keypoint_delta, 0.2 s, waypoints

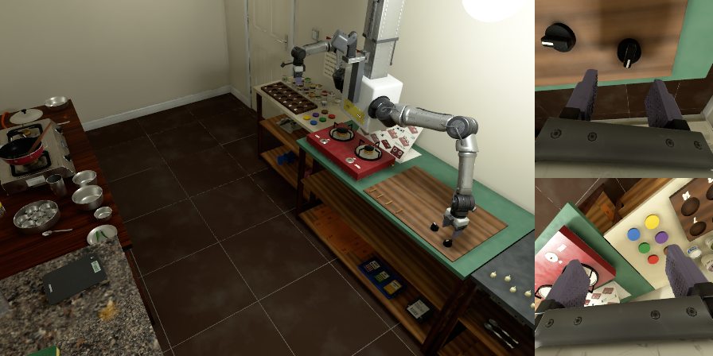R 192 1027 2314, 0 100 0, -7 0 100, 94. L 852 1275 1178, 0 100 0, 26 0 -96, 60. Base. Camera 2165, -1 63 78, 100 1 0

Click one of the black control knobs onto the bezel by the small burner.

R500500500 L503513498492500532510500466 B500500500
